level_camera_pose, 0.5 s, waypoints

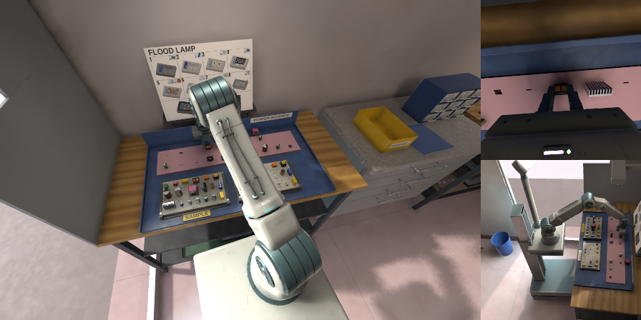R -161 691 651, 0 100 0, 97 0 23, 25. Base. Head -18 51. Camera 1530, 0 78 63, 100 0 0
R460673413500600500597500523025 B500500500 E500500

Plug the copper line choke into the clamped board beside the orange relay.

R461666412500600500597500523000 E501500
